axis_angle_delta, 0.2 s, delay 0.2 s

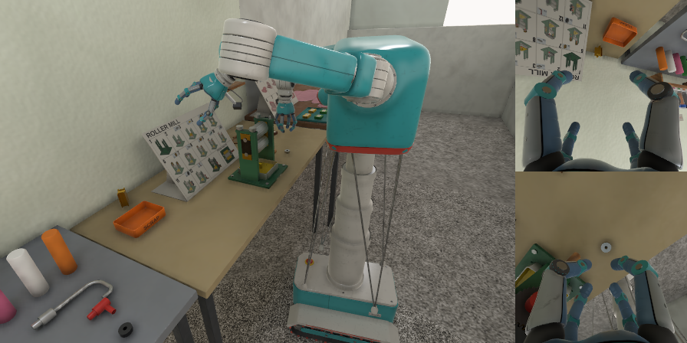R 330 -245 138, 1 0 -100, -98 19 -1, 41, tips 0 -27 123, 27 0 123, 0 27 124, -28 0 123. L 523 241 381, 76 13 -63, -56 62 -55, 103, tips 0 59 123, 59 0 123, 0 -58 124, -59 0 123. Base. Camera 98 994 619, 26 -83 -49, -96 -26 -6

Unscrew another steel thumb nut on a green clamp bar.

right position: 0.9 1.4 6.2; rotation: 0.00 0.00 -1.00 16.7; gripper: 4.1; thumb: 0.0 0.0 0.1; index: 0.0 0.0 0.1; middle: 0.0 0.0 0.0; ring: 0.0 0.0 0.0
left position: 0.0 0.0 0.0; gripper: 10.4; thumb: 0.0 0.0 0.0; index: 0.0 0.0 0.0; middle: 0.0 0.0 0.0; ring: 0.0 0.0 0.0
